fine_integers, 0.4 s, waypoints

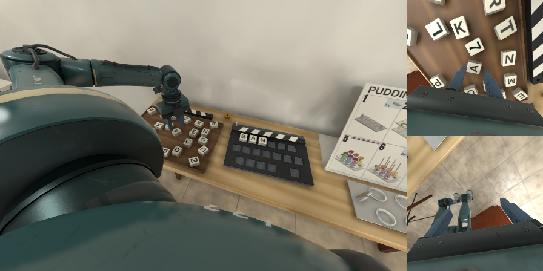R 307 -300 246, 0 1 -100, 0 -100 -1, 110. L 345 473 52, -2 0 -100, 98 -17 -2, 42. Base. Head 45 47. Camera 86 56 507, 48 48 -74, 70 -71 0
30683,-30025,24603,-31352,4,-15,11000,34450,47318,5167,-23932,-20121,196,4218,0,0,0,7822,8257

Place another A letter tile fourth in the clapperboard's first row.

30682,-30027,24604,-31351,4,-16,11000,34144,47180,2590,-23790,-20295,188,4218,-12,3,1,7819,8257
